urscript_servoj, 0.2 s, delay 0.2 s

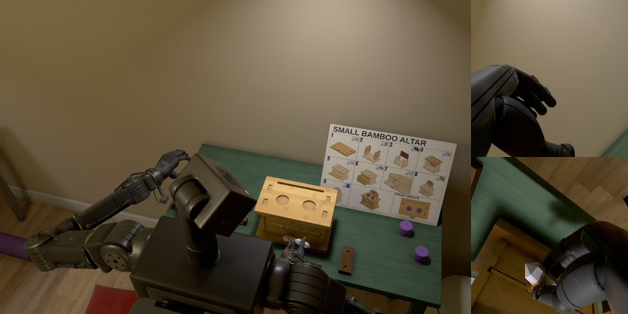R joints 12 44 -60 130 -12 -76 -100, 423 -150 107, 99 -8 -12, -11 14 -98, 12, tips 12 28 104, 17 54 105, 4 53 105, -11 49 102, -23 50 92. L joints -10 65 -4 126 10 -18 53, 510 272 266, 66 -24 -71, -67 24 -70, 43, tips 12 -11 104, 18 -67 105, 3 -67 105, -10 -67 102, -24 -69 92. Torso joints 778. Base. Camera -415 -268 1342, 66 25 -70, 30 -95 -6
servoj([0.2124, 0.7606, -1.0499, 2.2616, -0.2071, -1.3304, -1.7413]) # right
rq_move(216) # right
set_thumb([0.012, 0.028, 0.104]) # right
set_index([0.017, 0.054, 0.105]) # right
set_middle([0.004, 0.053, 0.105]) # right
set_ring([-0.011, 0.049, 0.102]) # right
set_little([-0.023, 0.050, 0.092]) # right
servoj([-0.1832, 1.1412, -0.0650, 2.1958, 0.1747, -0.3076, 0.9166]) # left
rq_move(120) # left
set_thumb([0.012, -0.011, 0.104]) # left
set_index([0.018, -0.067, 0.105]) # left
set_middle([0.003, -0.067, 0.105]) # left
set_ring([-0.010, -0.067, 0.102]) # left
set_little([-0.024, -0.069, 0.092]) # left
set_torso([0.778])
set_base([0.000, 0.000, 0.0000])

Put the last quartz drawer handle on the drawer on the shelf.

servoj([-0.0189, 0.3715, -0.8213, 2.1715, -0.5100, -1.3882, -2.3354]) # right
rq_move(255) # right
set_thumb([0.012, 0.054, 0.093]) # right
set_index([0.017, 0.039, 0.100]) # right
set_middle([0.004, 0.043, 0.101]) # right
set_ring([-0.010, 0.046, 0.101]) # right
servoj([-0.1771, 1.1408, -0.0708, 2.1940, 0.1754, -0.3079, 0.9159]) # left
rq_move(118) # left
set_thumb([0.013, -0.011, 0.104]) # left
set_base([0.000, 0.000, -0.0001])
